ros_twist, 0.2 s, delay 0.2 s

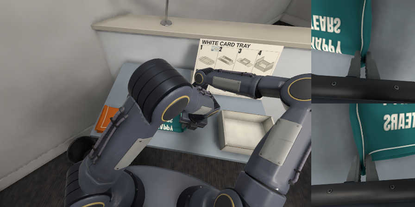R 500 -66 51, -9 20 -98, 1 98 20, 8. L 392 -71 51, 8 20 -98, 3 -98 -19, 8. Base. Camera 45 12 694, 58 11 -81, 18 -98 0

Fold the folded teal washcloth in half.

right_twist: {linear: {x: -0.004, y: 0.084, z: 0.079}, angular: {x: -0.19, y: 0.01, z: 0.04}}
right_gripper: {position: 0.004}
left_twist: {linear: {x: -0.005, y: 0.089, z: 0.078}, angular: {x: -0.19, y: 0.00, z: -0.05}}
left_gripper: {position: 0.004}
cmd_vel: {linear: {x: 0.000, y: 0.000}, angular: {z: 0.00}}
